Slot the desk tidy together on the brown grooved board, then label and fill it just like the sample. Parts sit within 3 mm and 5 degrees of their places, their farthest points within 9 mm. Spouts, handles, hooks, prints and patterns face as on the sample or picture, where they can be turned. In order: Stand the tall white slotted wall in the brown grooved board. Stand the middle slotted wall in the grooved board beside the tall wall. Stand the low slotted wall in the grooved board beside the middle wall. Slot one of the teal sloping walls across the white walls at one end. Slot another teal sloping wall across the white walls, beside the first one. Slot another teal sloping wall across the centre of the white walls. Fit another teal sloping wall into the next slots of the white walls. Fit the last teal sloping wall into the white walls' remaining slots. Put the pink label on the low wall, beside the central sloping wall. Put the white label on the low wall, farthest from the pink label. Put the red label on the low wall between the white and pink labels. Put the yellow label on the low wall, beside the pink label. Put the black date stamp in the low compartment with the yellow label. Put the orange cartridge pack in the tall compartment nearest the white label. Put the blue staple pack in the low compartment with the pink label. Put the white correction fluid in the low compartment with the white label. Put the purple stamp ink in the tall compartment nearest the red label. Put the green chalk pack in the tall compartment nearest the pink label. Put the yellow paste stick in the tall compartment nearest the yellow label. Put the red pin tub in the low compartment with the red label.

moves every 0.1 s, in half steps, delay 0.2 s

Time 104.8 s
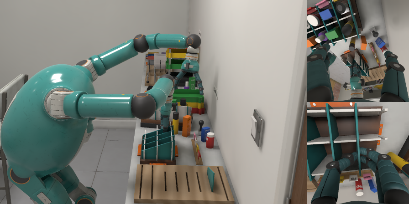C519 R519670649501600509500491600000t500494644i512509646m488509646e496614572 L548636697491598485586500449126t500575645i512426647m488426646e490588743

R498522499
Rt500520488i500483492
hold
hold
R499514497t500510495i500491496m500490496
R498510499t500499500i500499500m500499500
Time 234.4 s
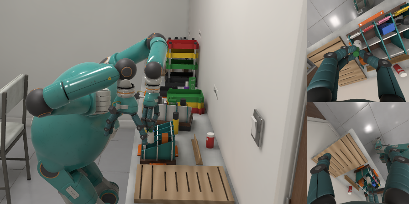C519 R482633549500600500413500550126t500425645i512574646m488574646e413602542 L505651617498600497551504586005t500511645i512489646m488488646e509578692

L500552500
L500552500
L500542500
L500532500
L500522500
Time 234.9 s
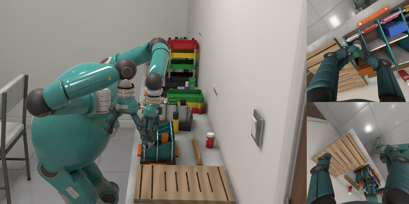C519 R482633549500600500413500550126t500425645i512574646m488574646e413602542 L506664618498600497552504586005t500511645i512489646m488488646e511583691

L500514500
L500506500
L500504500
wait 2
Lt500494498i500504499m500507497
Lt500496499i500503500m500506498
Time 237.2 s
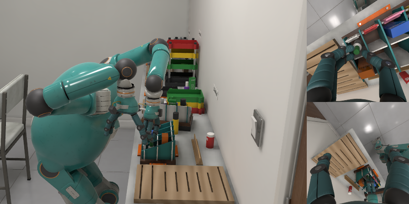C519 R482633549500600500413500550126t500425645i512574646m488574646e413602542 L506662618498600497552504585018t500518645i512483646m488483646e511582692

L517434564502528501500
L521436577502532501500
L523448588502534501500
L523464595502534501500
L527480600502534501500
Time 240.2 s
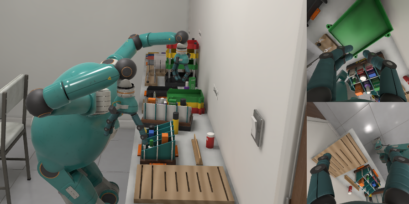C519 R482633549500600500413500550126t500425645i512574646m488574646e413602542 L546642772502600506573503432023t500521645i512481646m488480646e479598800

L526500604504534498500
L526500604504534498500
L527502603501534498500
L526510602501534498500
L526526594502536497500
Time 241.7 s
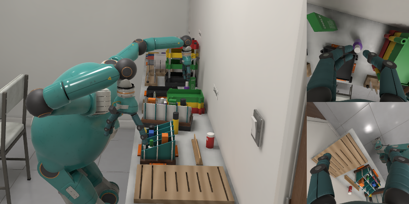C519 R482633549500600500413500550126t500425645i512574646m488574646e413602542 L560657827508600504517503402023t500521645i512481646m488480646e485604800

hold
L499510502500502500500
L499522502
L499528502499500502500
L499530502
L500530500
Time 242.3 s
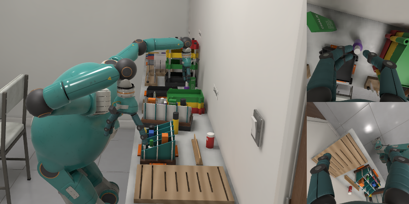C519 R482633549500600500413500550126t500425645i512574646m488574646e413602542 L559661827508600504517503401023t500521645i512481646m488480646e485605800

L498524499
L500512500
L500504500
hold
Lt500497500i500504500m500504500
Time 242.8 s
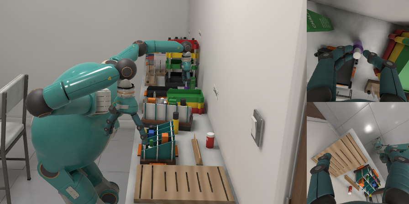C519 R482633549500600500413500550126t500425645i512574646m488574646e413602542 L559666828508600504517503401023t500521645i512481646m488480646e485607800

Lt500496500m500505500
Lt500496500i500504500
Lt500496500i500505500m500505500
Lt500496500m500505500
Lt500496500i500505500m500505500
Lt500498500i500505500m500502500
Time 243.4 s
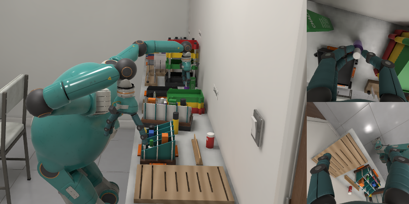C519 R482633549500600500413500550126t500425645i512574646m488574646e413602542 L559666827508600504517503401014t500516645i512485646m488485646e485607800

Lt500499500i500501500
Lt500496498i500502498m500503498
Lt500492496i500505497m500506497
L500500500t500493497i500504498m500505498
L500492500i500505499
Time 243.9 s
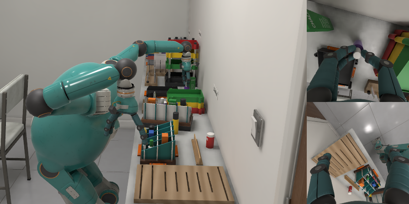C519 R482633549500600500413500550126t500425645i512574646m488574646e413602542 L559666827508600504517503401010t500514645i512487646m488488646e485607800

L500486500
L500484500i500505498
L500484500
L500488500
hold
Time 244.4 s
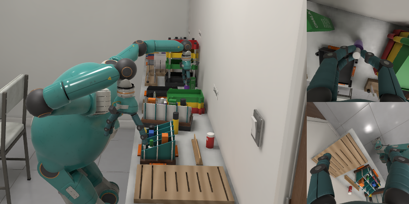C519 R482633549500600500413500550126t500425645i512574646m488574646e413602542 L559663827508600504517502401008t500514645i512488646m488488646e485606800

hold
Lt500493498i500506498m500506498
L500498500t500492497i500507498m500507498
L499488497
L498476489
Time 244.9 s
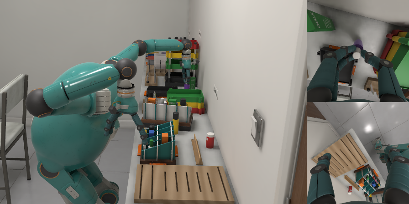C519 R482633549500600500413500550126t500425645i512574646m488574646e413602542 L559662827508600504517503401008t500513645i512488646m488489646e485606800

L494460469500496500500i500507497
L491446453500494500500
L486434438500492500500
L486426428500490500500
L485422425500490500500
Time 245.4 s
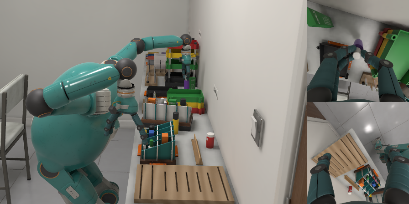C519 R482633549500600500413500550126t500425645i512574646m488574646e413602542 L557650818508600504521503402008t500513645i512488646m488489646e480602801

L485422425499490502500
L484422424499490502500
L485426422499490502500
L484434417500490500500e508476488
L482444408500490500500
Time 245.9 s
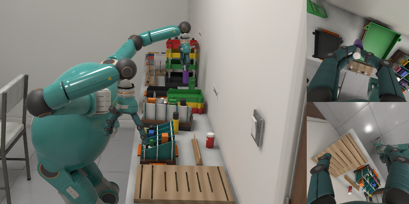C519 R482633549500600500413500550126t500425645i512574646m488574646e413602542 L553629797507600505530503405008t500513645i512488646m488489646e480598800

L480462400499490502500
L479480395497490501500
L479492395497490501500
L479498395499490502500
L479500392499490502500
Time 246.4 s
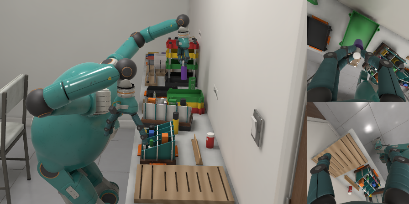C519 R482633549500600500413500550126t500425645i512574646m488574646e413602542 L548620770507600506539503408008t500513645i512488646m488489646e483593797

L479500392497490501500t500493497i500505498m500505498e528480476
L478500393497490501500m500504498
L478500393500490500500m500505498
L479500392500490500500i500506498m500506498
L479500392497490501500
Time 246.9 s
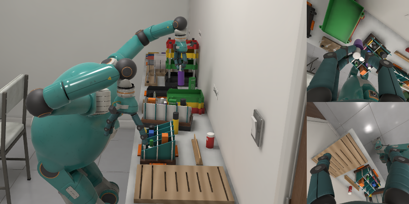C519 R482633549500600500413500550126t500425645i512574646m488574646e413602542 L542620741506600507547503412008t500513645i512488646m488489646e492588789

L479498392497490501500e542474449
L478500393499490502500e541468439
L478500393499490502500
L478500393500490500500
L478498393498490499500
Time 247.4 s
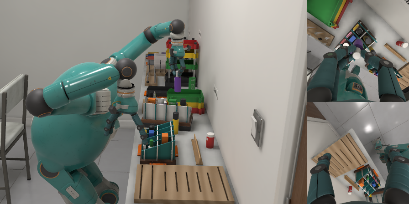C519 R482633549500600500413500550126t500425645i512574646m488574646e413602542 L536620714505600507554503416008t500513645i512488646m488489647e502583777

L478498393497490501500
L479500392499490502500e526474411
L479500392500490500500e519472407
L478498393498490499500t500492497i500507497
L479498395497490501500m500507497
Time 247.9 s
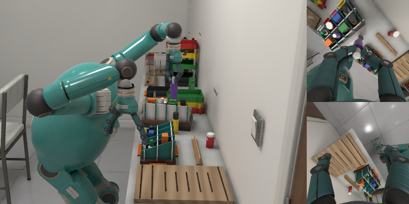C519 R482633549500600500413500550126t500425645i512574646m488574646e413602542 L530620682505600508563503422008t500513645i512488646m488489647e513575749

L479500395499490502500
L478502393500490500500
L478508393498490499500
L480518397498490499500
L481538406500490500500e489508408
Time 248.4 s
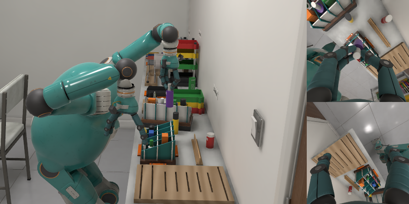C519 R482633549500600500413500550126t500425645i512574646m488574646e413602542 L524621652504600508570503429007t500513645i512488646m488489646e514572721

L483556414500492500500
L485560430498492499500
L490556447498494499500
L496544471497496501500
L498532489
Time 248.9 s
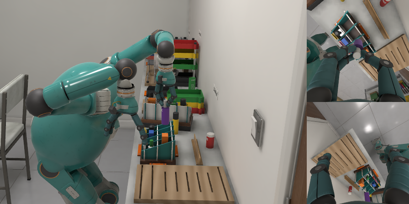C519 R482633549500600500413500550126t500425645i512574646m488574646e413602542 L519634631503600509576503435007t500513645i512488646m488489646e513577700

L498518499500500500500
L500506500
hold
hold
L503506502499498502500
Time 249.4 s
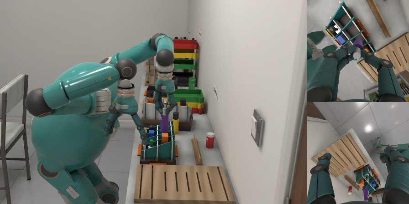C519 R482633549500600500413500550126t500425645i512574646m488574646e413602542 L519639629503600508576503435007t500513645i512488646m488489646e513579699

L506516502498496503500
L504530501499498504500
L502542501
L500552500
L500554500
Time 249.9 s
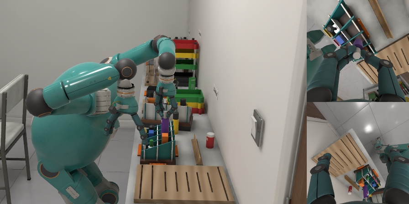C519 R482633549500600500413500550126t500425645i512574646m488574646e413602542 L520645630501600508577505436007t500513645i512488646m488489646e516583700

L500554500
L500552500
L500546500
L500534500
L500522500
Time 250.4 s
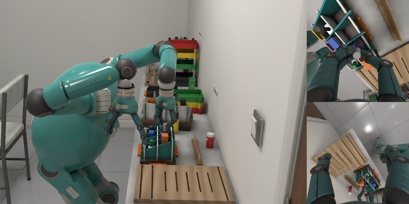C519 R482633549500600500413500550126t500425645i512574646m488574646e413602542 L520658630501600508577505436007t500513645i512488646m488489646e518588699

L500514500
hold
L500504500
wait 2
Lt500494498i500505499m500504499
Lt500495498i500504499m500503499
Lt500496498i500503499m500502499
Lt500497499i500502499m500502499
Lt500499500i500501500m500501500
Lt500501500i500499500m500499500
Lt500502500i500498500m500498500
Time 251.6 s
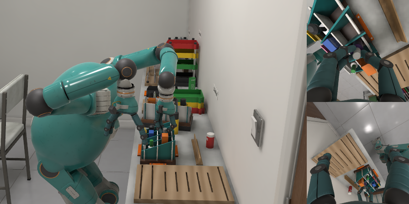C519 R482633549500600500413500550126t500425645i512574646m488574646e413602542 L520662630501600508577504436009t500514645i512487646m488488646e519591699

Lt500503500i500497500m500497500
Lt500504500i500496500m500496500
Lm500496500
Li500497500m500496500
Lm500497500
Lt500501500
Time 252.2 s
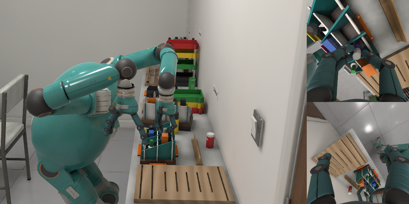C519 R482633549500600500413500550126t500425645i512574646m488574646e413602542 L520663630501600508577504436018t500518645i512483646m488484646e519591698

L500498500i500499500
L500488500m500499500
L500476500
L500466500
L501460503500498500500
L502454511500494500500
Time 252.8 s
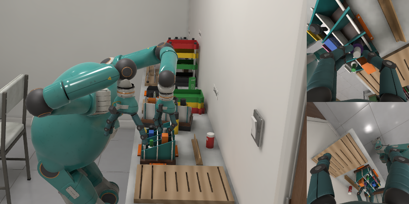C519 R482633549500600500413500550126t500425645i512574646m488574646e413602542 L520660630501600508577504436021t500520645i512481646m488482646e519590699

L504450522498488499500t500505500i500495500m500495500
L508450542497478501500t500507500i500493500m500493500e497462548
L512452561497468501500
L516466576497464501500
L518482584497464501500
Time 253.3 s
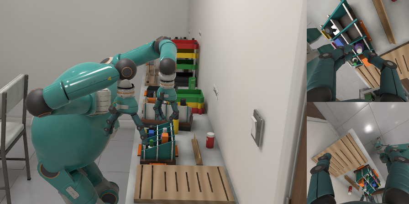C519 R482633549500600500413500550126t500425645i512574646m488574646e413602542 L521646636500600506585503447030t500524645i512477646m488477646e517580709

L520492588497462501500
L519496590496462499500
L518500592497464498500
L520500593498464499500
L520500593498462499500e479494589
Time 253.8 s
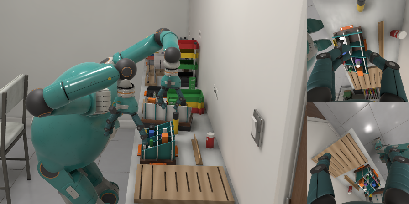C519 R482633549500600500413500550126t500425645i512574646m488574646e413602542 L526642660499600502598501479035t500526645i512475646m488474646e518577735

L518500592498462499500e473496588
L518498592498462499500e469500585
L519500590498464499500
L521500591498464496500
L520500593499462497500
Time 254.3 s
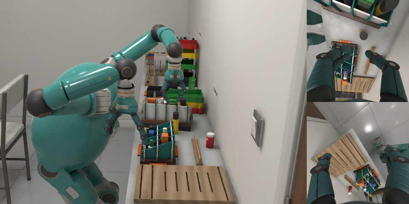C519 R482633549500600500413500550126t500425645i512574646m488574646e413602542 L531642683500600499599500512035t500526645i512475646m488474646e512576755

L518500592498462499500
L519500590499464497500
L518500592499464497500e452512561
L518498592499462497500
L519498590499462497500
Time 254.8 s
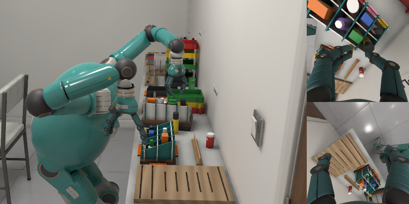C519 R482633549500600500413500550126t500425645i512574646m488574646e413602542 L536642708503600498589498545035t500526645i512475646m488474646e502581776

L521500591501462496500
L520500593501464496500
L518500592501464496500
L519500590501462496500
L519500590501462496500
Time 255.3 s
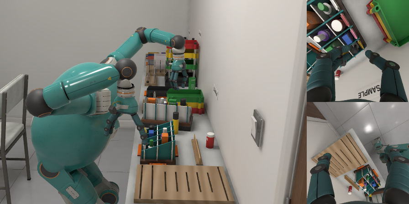C519 R482633549500600500413500550126t500425645i512574646m488574646e413602542 L542642735508600499565496576035t500526645i512475646m488474646e486588793

L518500592501462498500
L519500590501462498500
L519500590502462497500
L519498590503464495500e475508512
L519498590502464497500e479506510
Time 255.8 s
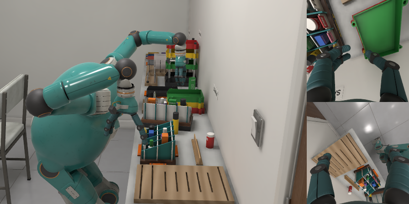C519 R482633549500600500413500550126t500425645i512574646m488574646e413602542 L546642758510599502537495593035t500526645i512475646m488474646e479593798

L519498590501462496500e487510508
L519502590502462497500e491508506
L519502590505464496500e496504502
L519508587504464498500
L517518582502462497500
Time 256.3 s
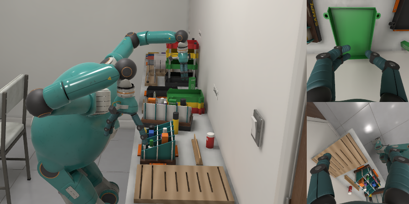C519 R482633549500600500413500550126t500425645i512574646m488574646e413602542 L552642783512599507502493600035t500526645i512475646m488474646e474595801

L516532576502462497500
L515544570504464498500
L513548559504468498500
L511546548504472498500
L508536534504480498500
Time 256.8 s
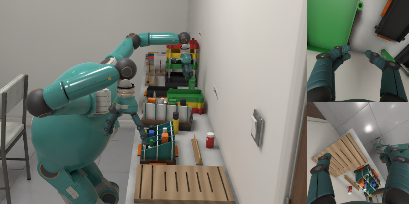C519 R482633549500600500413500550126t500425645i512574646m488574646e413602542 L556650807509599514465490593035t500526645i512475646m488474646e477597801

L505522521501488498500
L503510509501494498500
L501504503
L500500500500500500500
hold
